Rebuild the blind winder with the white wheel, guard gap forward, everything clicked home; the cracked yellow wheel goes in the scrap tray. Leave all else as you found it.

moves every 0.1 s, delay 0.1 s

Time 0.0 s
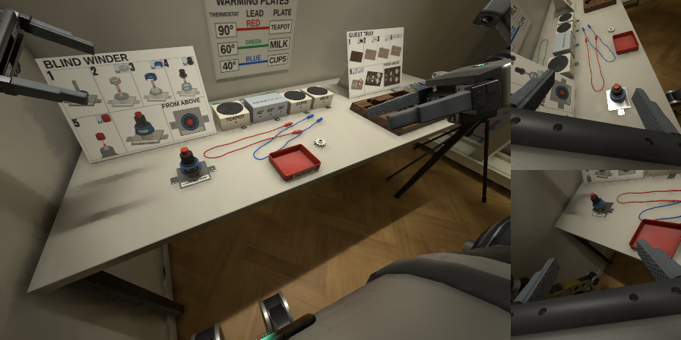C546 R551534316414549515535534588110e620559262 L427524337578548541520542412110e441484273

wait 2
R499501501
R497503504501501499500
R495505506501501498500e499501506
R494507508501501497500e498503509
R493508510502502496500e497503510
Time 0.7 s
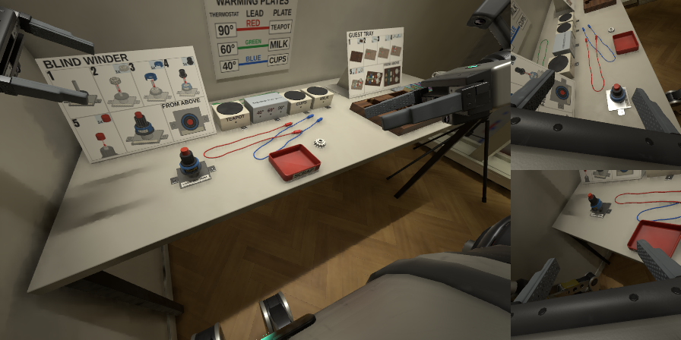C546 R550535318415550516536533587110e620559263 L427524337578548541520542412110e441484273

R491510512503503495500e497502510
R489511513504503495500e497502511
R488511515505503494500e497502513
R487511517506503493500e496501516
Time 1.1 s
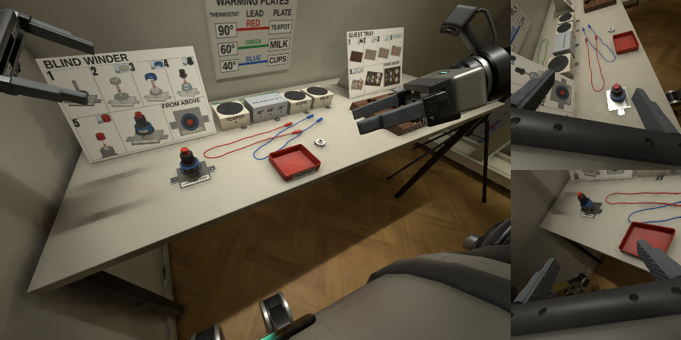C546 R547539322418554520540528587110e619560267 L427524337578548541520542412110e441484273

R485510518508503493500e495500517
R484509518509503492500e495499517
R484508519510504492500e495499517
R484506519511504493500e494499518
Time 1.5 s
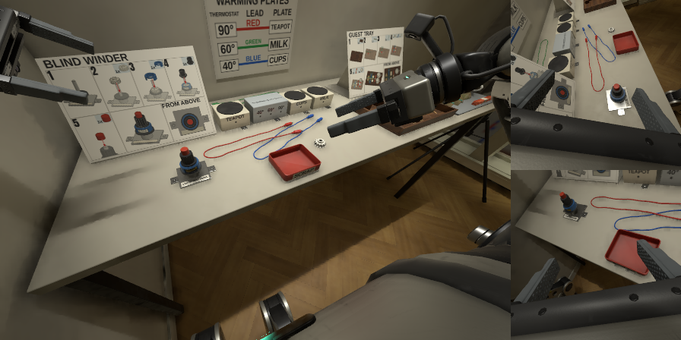C546 R540544331427561531547512588110e617559275 L427524337578548541520542412110e441484273

R484504518511504494500e493500518
R482503517511504495500e492500518
R480502515508504498500e491502518
R478502513504503502500e488506518
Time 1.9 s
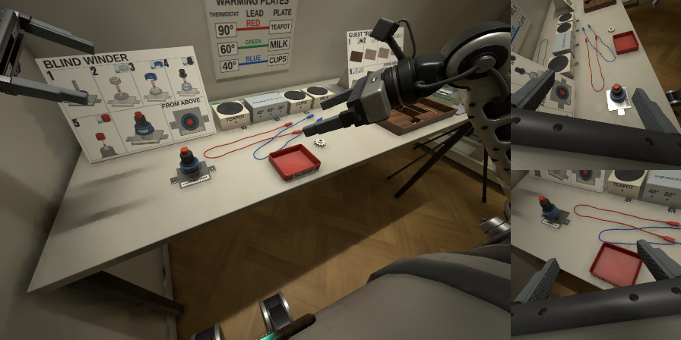C546 R532546339435561545552493585110e614559282 L427524337578548541520542412110e441484273

R474503510500502506500e483512519
R468504507495501509500e478516521
R462505503491500511500e473517523
R456505499487498511500e469517525
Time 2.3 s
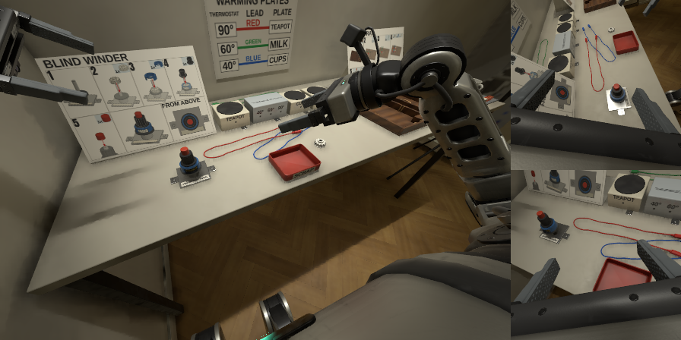C546 R523547343434557548555494583110e607563291 L427523337578548541520542412110e441484273

R451506496485496510500e464515527
R449506494485496508500e461511528
R449507494487497504500e460506528
R450508494488497500500e459500527
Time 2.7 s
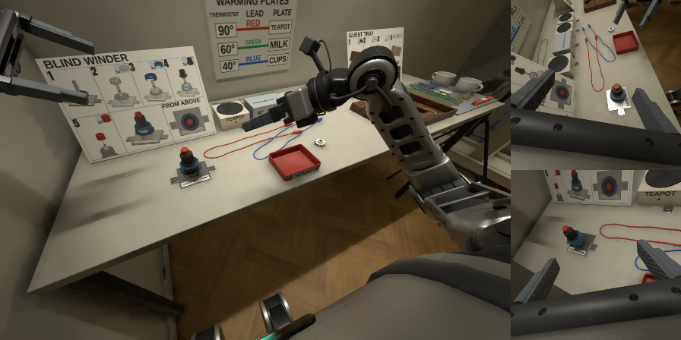C546 R500550342423554533551522583110e592569303 L427524337578548541520542412110e442484273

R452510495490498496500e459494526
R456512496493500493500e460491523
R460514497495501491500e461489521
R464514498498502489500e463486519
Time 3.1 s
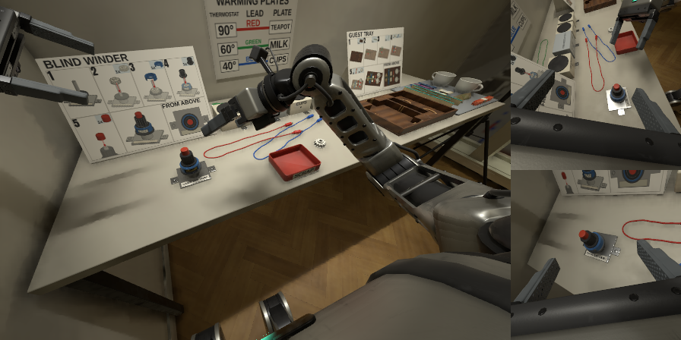C546 R480555340425562523550531581110e574567315 L427524337578548541520542412110e442484273

R468512499500503488500e465483516
R473510500502503488500e468482513
R477509500504503489500e472482511
R480508501505504490500e475483509
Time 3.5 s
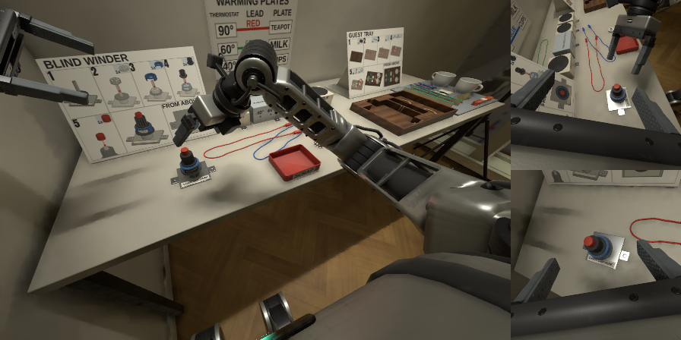C546 R466559340436573524557524579110e559560322 L427524337578548541520542412110e442484273

R484505502505504491500e477484506
R487504502505504492500e481484505
R490502501505503494500
R493501501504502495500
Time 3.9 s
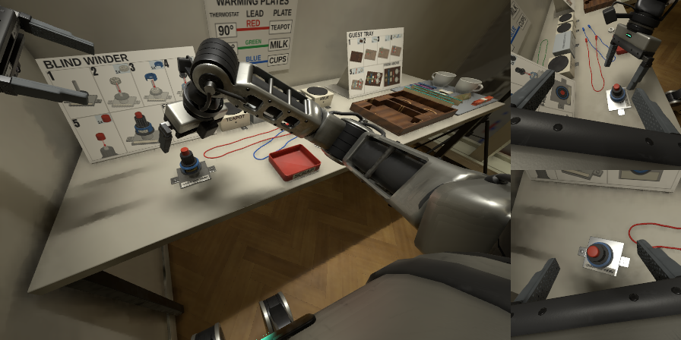C546 R458563341451580534565508576110e549552325 L427524337578548541520542412110e441484273

R495501502503502496500
R497501501502502498500e495494501
hold
R500500500
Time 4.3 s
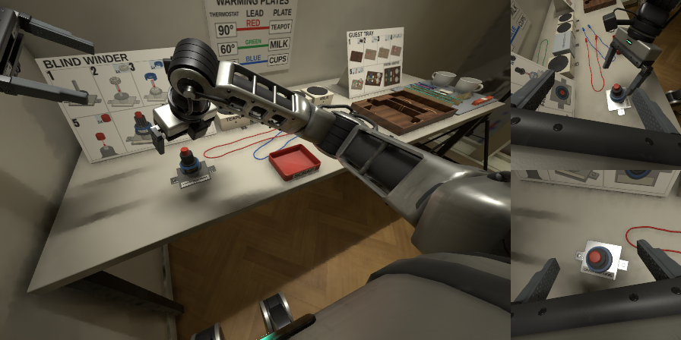C546 R455563341456581539567501574110e544549326 L427524337578548541520542412110e441484273

hold
hold
R495509501500499499460
R491519502499499497460
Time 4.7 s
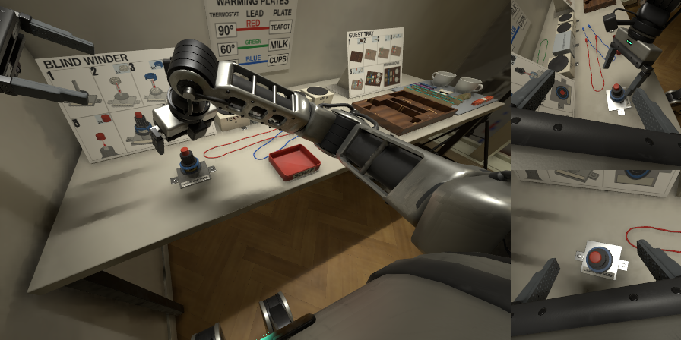C546 R455563341456581539567500574110e544549326 L427524337578548541520542412110e441484273

R493521502499499498460
R497516501500499500476
R500509500
R500503500500500500500
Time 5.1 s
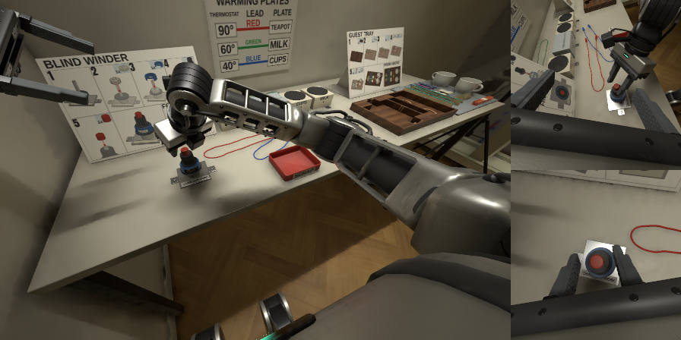C546 R453571342458582538566499575046e543552325 L427524337578548541520542412110e441484273

hold
R500499500500500500460
R500499500500500500460
R500500500500500500481
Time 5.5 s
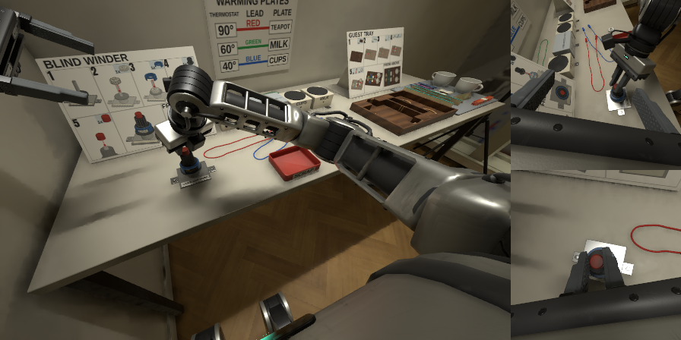C546 R453572342458582538566499575019e543552325 L427524337578548541520542412110e441484273

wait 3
R500492500
R500485499
R501478494500499500500
R503481486500498500500
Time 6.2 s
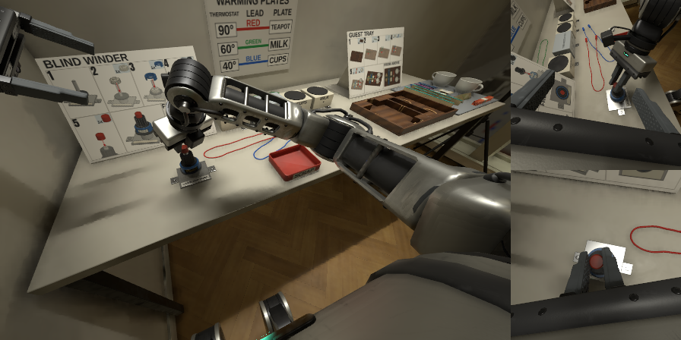C546 R453568342458582538566500575019e542551325 L427524337578548541520542412110e441484273

R506488475500497500500
R510497467500495500500
R512508461500494500500
R511519460499494500500
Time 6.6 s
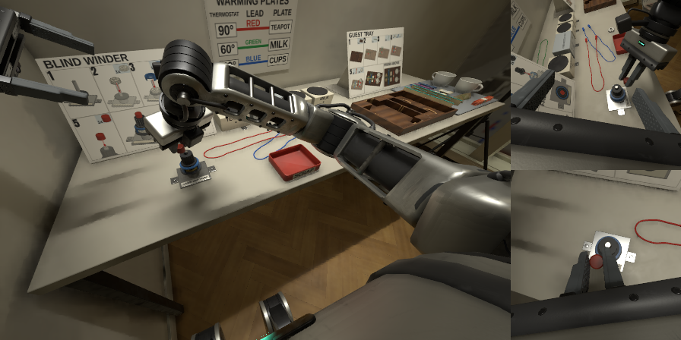C546 R455563332456582536562499578019e543549326 L427524337578548541520542412110e441484273

R508532470499496499500
R505543484500498499500
R502547494500499500500
R501546498
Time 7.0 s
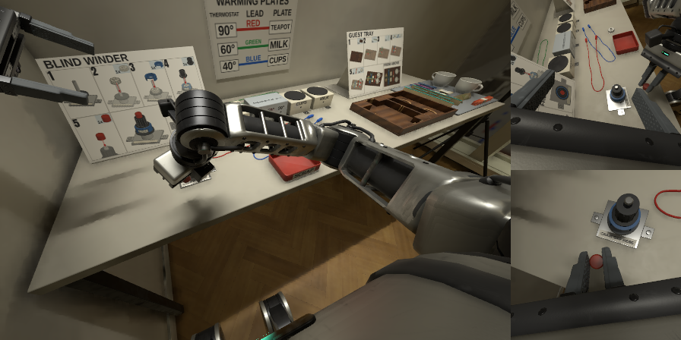C546 R459576320454583533558499582019e547557323 L427524337578548541520542412110e441484273

R500537500
R500525500
R500514500
R500506500500500500527
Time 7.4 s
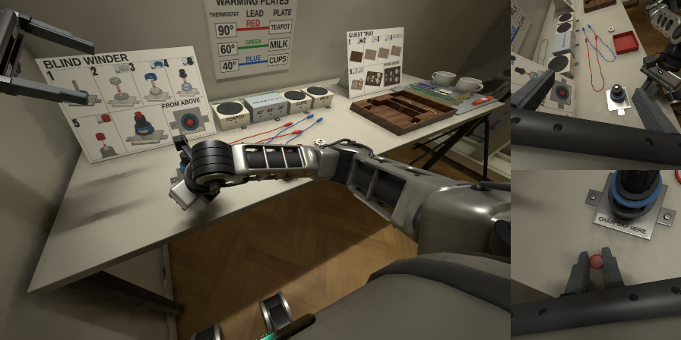C546 R459592319454582533557499582019e551565320 L427524337578548541520542412110e441484273

R500502500
hold
hold
hold
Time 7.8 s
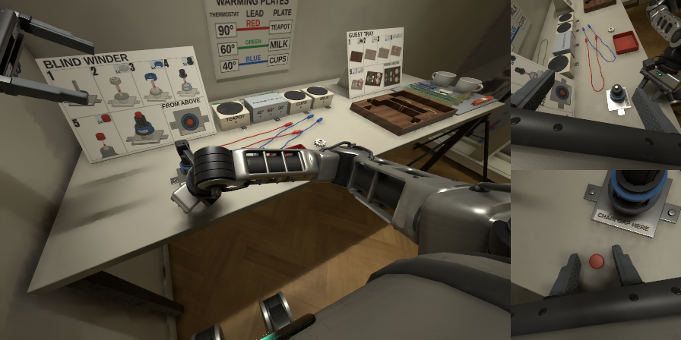C546 R459594319454582533557499582046e552566319 L427524337578548541520542412110e441484273

hold
R500487500
R501473500
R500461499
R500455501
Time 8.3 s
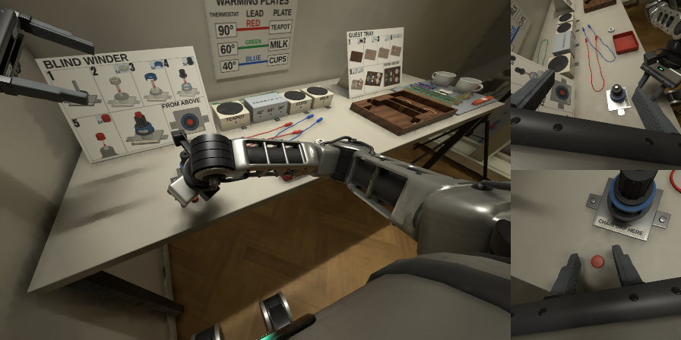C546 R459586319454582533557499582046e551563321 L427524337578548541520542412110e441484273

R498454510500501500500
R495460521500503500512
R491473532500505500500
R488487540500506500500
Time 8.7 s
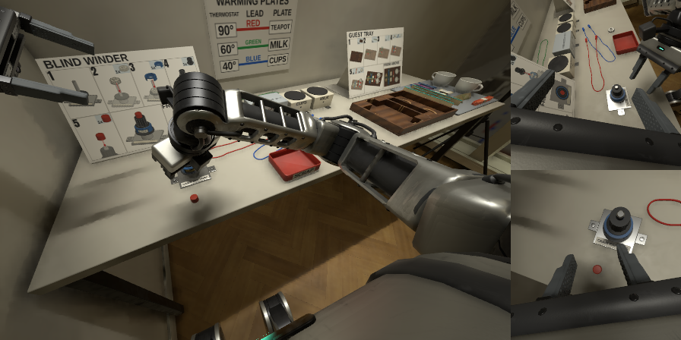C546 R458568325455582534560500580058e546554324 L427524337578548541520542412110e441484273

R489499540500506500500
R491508533501505500500
R494519521501503501500
R496527510
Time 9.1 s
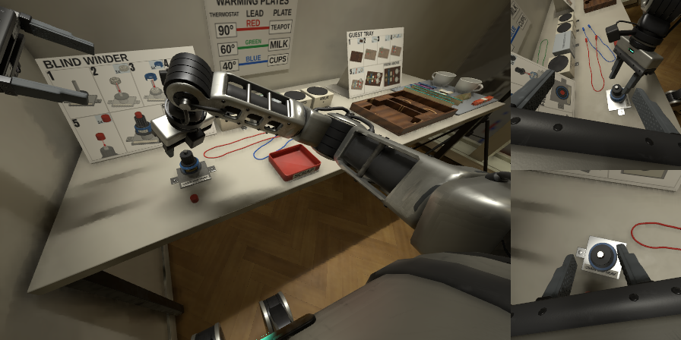C546 R453568341458582538566499575058e543550325 L427524337578548541520542412110e441484273

R499525504
R500518501
R500510500
hold
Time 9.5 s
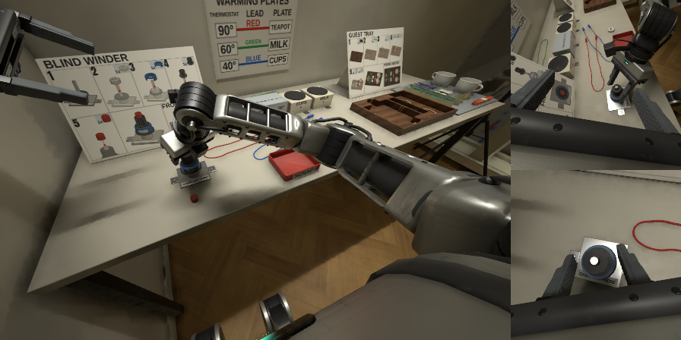C546 R453578342457582538566500575058e545555324 L427524337578548541520542412110e441484273

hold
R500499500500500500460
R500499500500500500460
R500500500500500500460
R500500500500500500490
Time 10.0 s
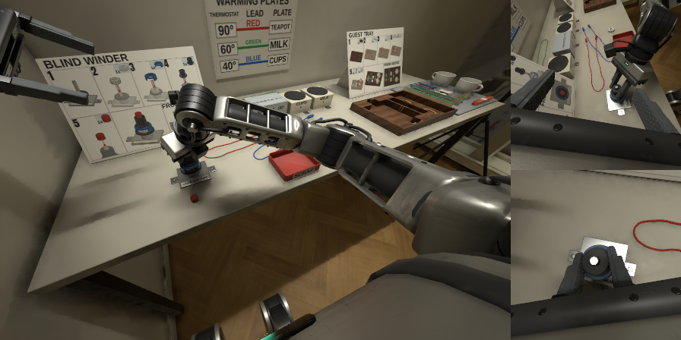C546 R453578342457582538566500575029e545556324 L427524337578548541520542412110e441484273

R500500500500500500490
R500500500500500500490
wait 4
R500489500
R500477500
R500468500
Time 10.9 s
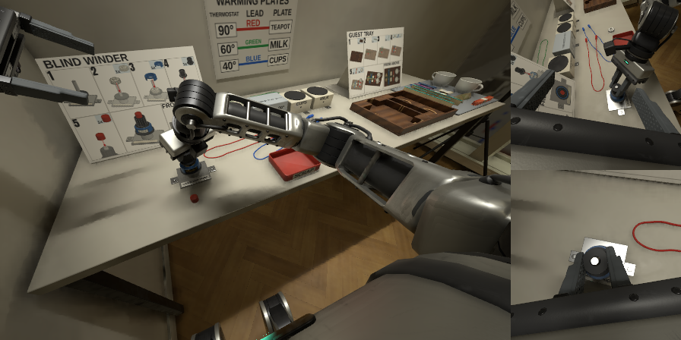C546 R453575342457582538566500575029e544555324 L427524337578548541520542412110e441484273

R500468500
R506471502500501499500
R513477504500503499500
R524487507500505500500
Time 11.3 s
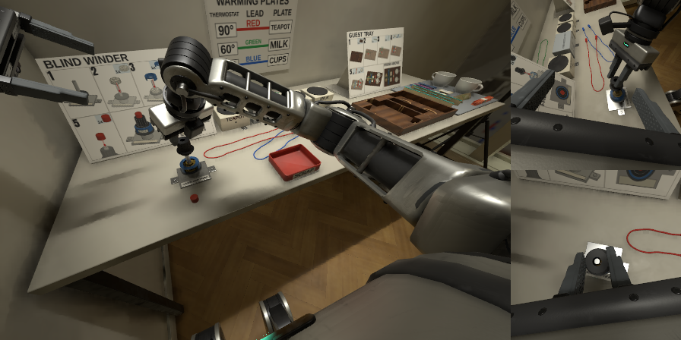C546 R454562343458582539567499574029e542548326 L427524337578548541520542412110e442484273

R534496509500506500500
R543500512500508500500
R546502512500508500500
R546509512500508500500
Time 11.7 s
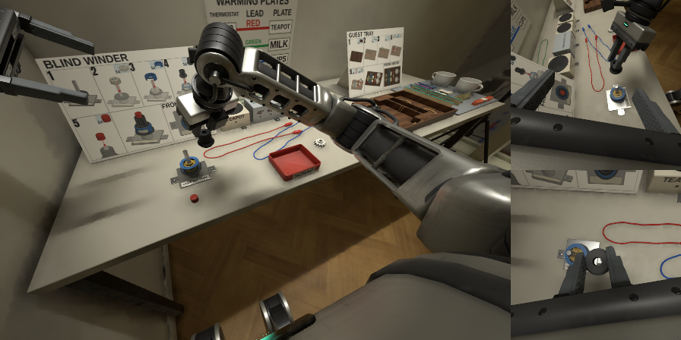C546 R470560347462582543574499567029e553547327 L427524337578548541520542412110e441484273

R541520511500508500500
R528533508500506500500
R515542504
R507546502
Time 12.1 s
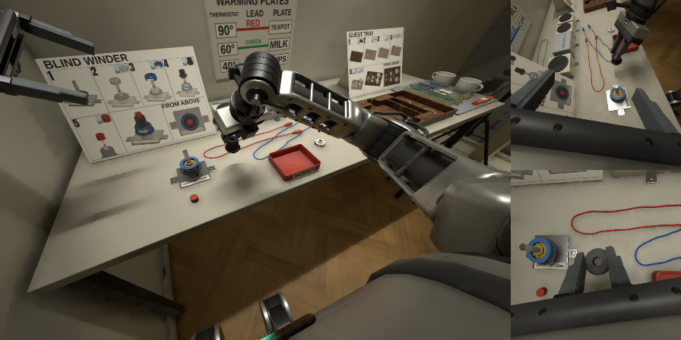C546 R485571351466582546580500560029e569552323 L427524337578548541520542412110e441484273

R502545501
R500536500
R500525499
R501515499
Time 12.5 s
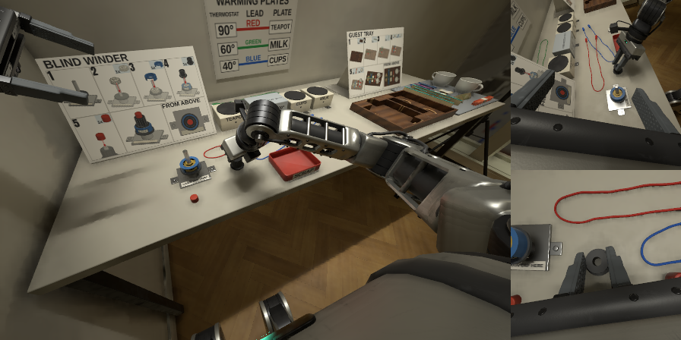C546 R486586351466581547580499560029e574560319 L427524337578548541520542412110e441484273

R502516500498501498529
hold
R500510501498500499500
hold
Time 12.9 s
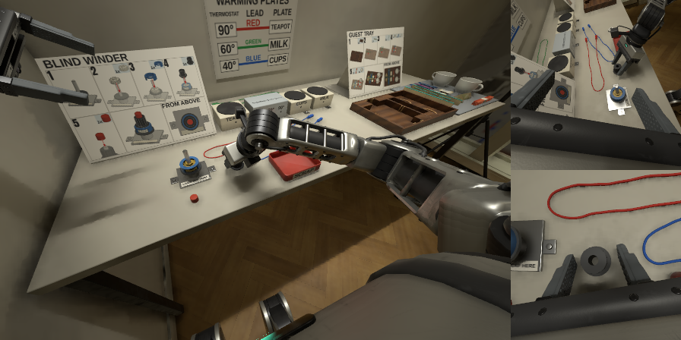C546 R486590351467582547581499559058e574561317 L427524337578548541520542412110e441484272

hold
R500500500
hold
hold
R500487500
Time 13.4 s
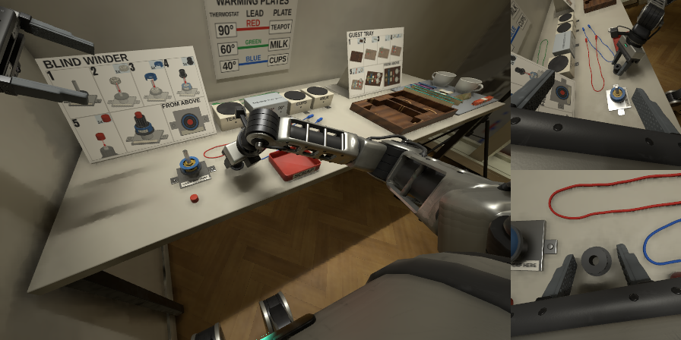C546 R486590351466582546580499559058e574561318 L427524337578548541520542412110e441484273

R500472499
R498459498
R494454497500499500520
R481459494499496499500
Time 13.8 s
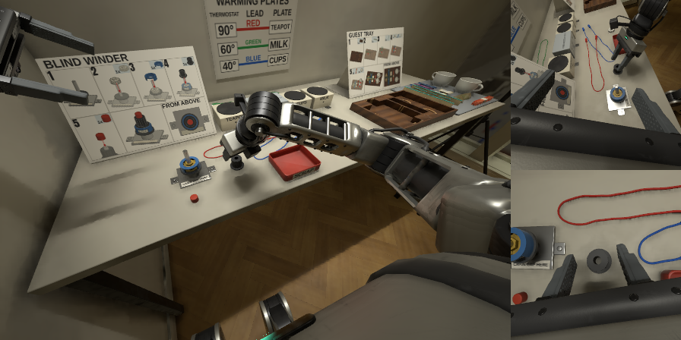C546 R486580351466582546580500559058e573557320 L427524337578548541520542412110e441484273

R467468490499494499500
R456482488500492499500
R452494487500491500500
R453500487499492500500
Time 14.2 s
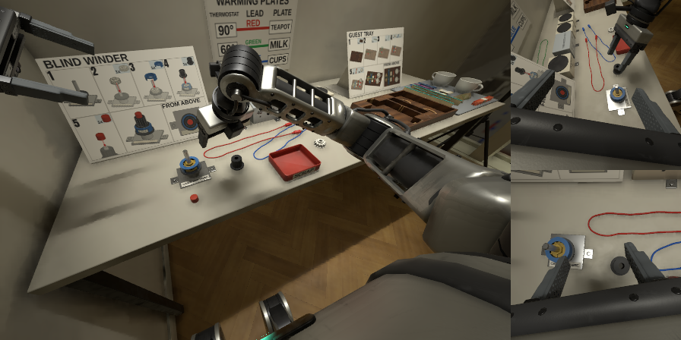C546 R476566348464583543576499565078e558551325 L427524337578548541520542412110e441484273

R459503489500493500500
R469513492500494500500
R480524496500496500500
R490533499
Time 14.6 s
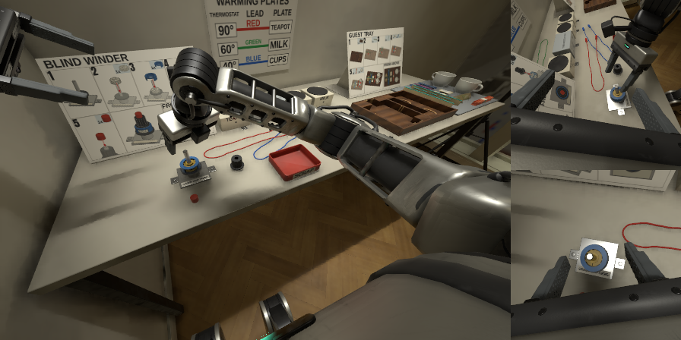C546 R457567343460583539568499573078e544551325 L427524337578548541520542412110e442484273

R496536501
R500529501500500501500
R501519500
R500509500
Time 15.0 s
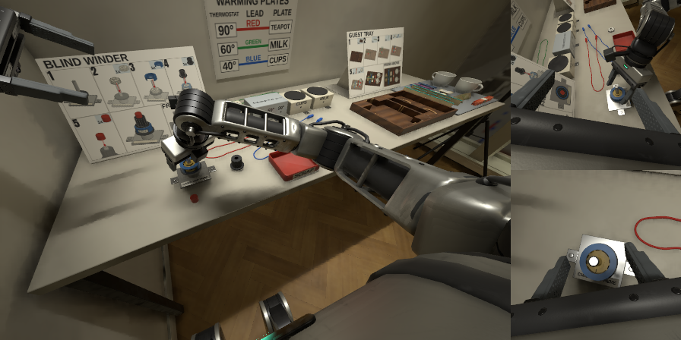C546 R453582342459583537566499575078e544557323 L427524337578548541520542412110e441484273

hold
hold
R500500500500500500460
R500500500500500500460
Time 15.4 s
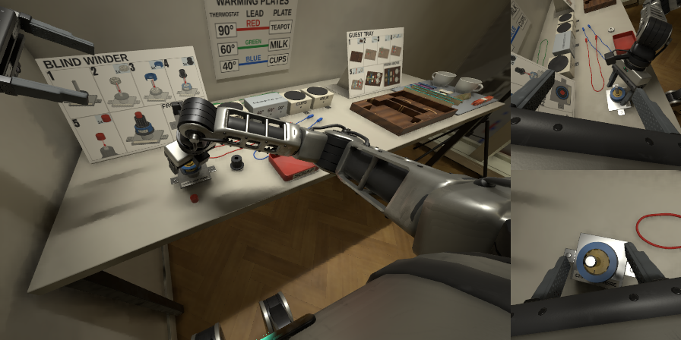C546 R453584342458583537566500575078e545558323 L427524337578548541520542412110e441484273

R500500500500500500460
R500500500500500500490
R500500500500500500490
R500500500500500500490
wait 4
R500495500
R500489500
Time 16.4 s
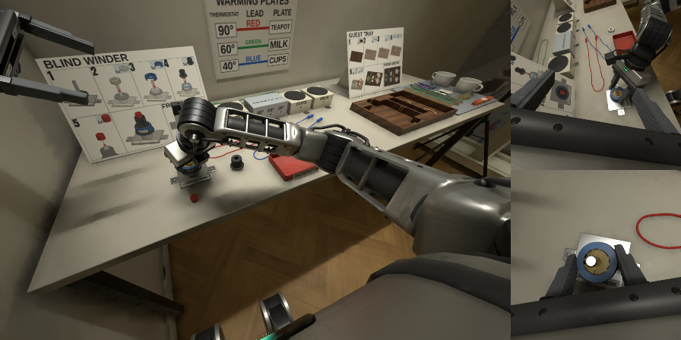C546 R453584342458583537566500575052e545558323 L427524337578548541520542412110e441484273

R500478500
R499473500
R499468500
R501467499
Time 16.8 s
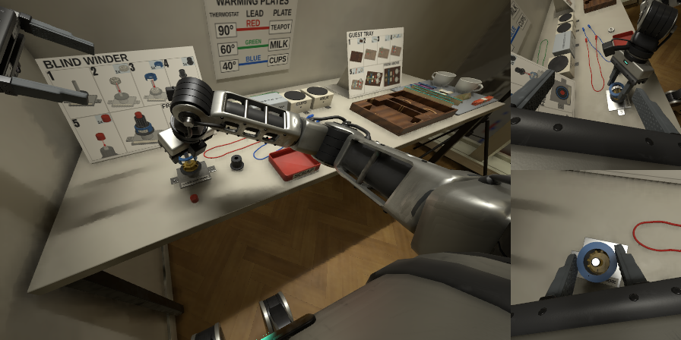C546 R452576342458583537566500575052e543554324 L427524337578548541520542412110e441484273

R507470496
R515477492500501500500
R527487486500502500500
R538497480500503500500
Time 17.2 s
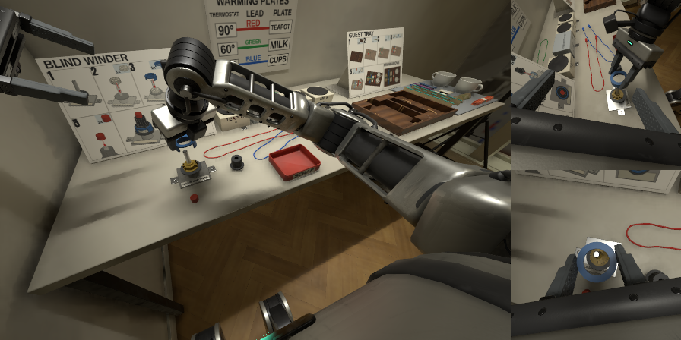C546 R457563340459583538567500574052e544549326 L427524337578548541520542412110e441484273

R544504476500503500500
R545510475499503499500
R538526479499503499500
R527542485
